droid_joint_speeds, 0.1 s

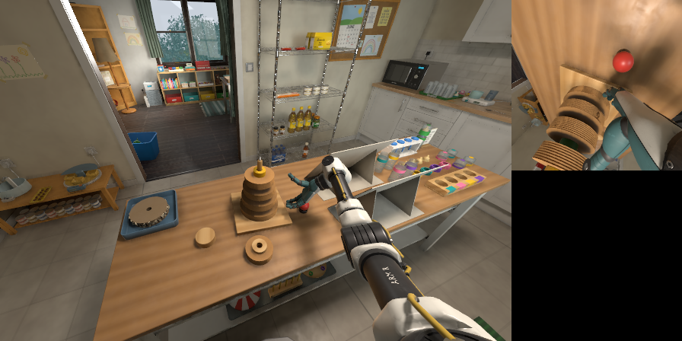R joints 44 34 51 73 -89 101, 601 -369 151, 48 87 -6, -3 -5 -100, 96, tips 14 -35 109, 19 126 110, 4 126 110, -13 121 110, -30 110 98. Torso joints 389. Base. Head -20 36. Camera 82 -35 706, 75 -28 -60, -34 -94 0

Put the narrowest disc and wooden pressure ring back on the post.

[0.00, 0.00, 0.00, 0.00, 0.00, 0.00, 0.00, 0.000, 0.000, 0.000, 0.000, 0.000, 0.000, 0.000, 0.000, 0.000, 0.000, 0.000, 0.000, 0.026, 0.002, -0.002, 0.000, 0.000, 0.000, 0.00, 0.00, 0.00]
